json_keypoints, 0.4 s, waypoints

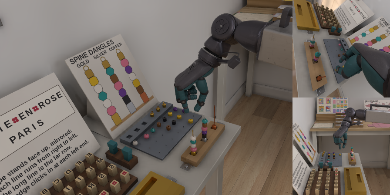R 690 236 871, -7 -1 -100, 46 89 -4, 0, tips 15 34 121, 16 62 122, 6 36 86, -9 31 78, -18 32 70. Base. Camera 186 635 1300, 76 -39 -51, -51 -85 -11
{"arm": {"points": [698.4, 237.2, 990.2, 685.3, 227.0, 870.9, 694.5, 244.9, 870.1], "thumb": [15.4, 33.8, 120.8], "index": [15.7, 62.3, 122.2], "middle": [6.3, 35.6, 86.3], "ring": [-8.6, 31.3, 77.5], "little": [-18.4, 32.3, 69.7]}, "base": [0.0, 0.0, 0.000]}

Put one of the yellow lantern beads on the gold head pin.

{"arm": {"points": [714.9, 226.4, 959.9, 700.0, 212.2, 840.9, 712.4, 235.6, 839.6], "thumb": [15.4, 29.2, 122.0], "index": [15.6, 65.1, 122.3], "middle": [6.3, 36.5, 87.0], "ring": [-8.6, 31.3, 78.3], "little": [-18.3, 32.2, 70.7]}, "base": [0.0, -0.1, 0.000]}
